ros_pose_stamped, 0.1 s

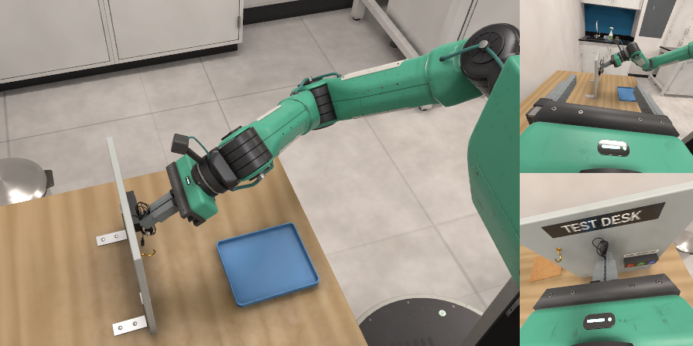R 700 -161 180, 83 12 -55, 14 -99 0, 1. L 628 246 311, 13 -99 -7, -99 -13 -9, 110. Camera 651 425 985, -15 -63 -76, -98 18 5
right_pose: {position: {x: 0.6996, y: -0.1612, z: 0.1801}, orientation: {x: -0.878, y: -0.064, z: -0.472, w: 0.034}}
right_gripper: {position: 0.0013}
left_pose: {position: {x: 0.6279, y: 0.2461, z: 0.3107}, orientation: {x: 0.529, y: -0.505, z: 0.532, w: 0.426}}
left_gripper: {position: 0.1100}

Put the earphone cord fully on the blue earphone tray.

right_pose: {position: {x: 0.6790, y: -0.1643, z: 0.1936}, orientation: {x: -0.879, y: -0.064, z: -0.472, w: 0.034}}
right_gripper: {position: 0.0011}
left_pose: {position: {x: 0.6279, y: 0.2459, z: 0.3108}, orientation: {x: 0.529, y: -0.505, z: 0.533, w: 0.426}}
